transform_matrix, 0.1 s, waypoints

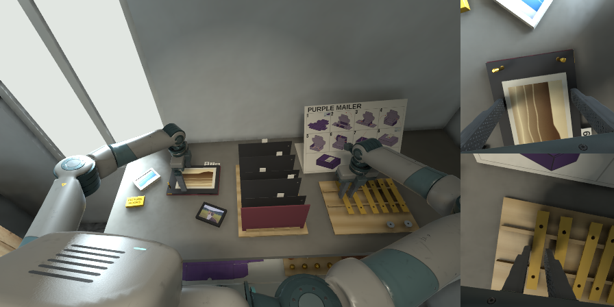R 508 -613 35, 0 0 -100, -6 -100 0, 26. L 716 29 28, 0 1 -100, 99 -16 0, 123. Base. Camera 19 -142 907, 67 -3 -74, -12 -99 -6
right matrix: 0.998 -0.061 -0.001 0.508 -0.061 -0.998 -0.004 -0.613 -0.001 0.004 -1.000 0.035; gripper: 0.026
left matrix: 0.160 0.987 0.004 0.716 0.987 -0.160 0.010 0.029 0.011 0.002 -1.000 0.028; gripper: 0.123
base: 0.000 0.000 0.000

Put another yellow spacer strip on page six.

right matrix: 0.998 -0.058 0.002 0.508 -0.058 -0.998 0.004 -0.614 0.002 -0.004 -1.000 0.028
left matrix: 0.167 0.986 -0.002 0.716 0.986 -0.167 -0.003 0.029 -0.004 -0.001 -1.000 0.028
base: 0.000 0.001 0.000
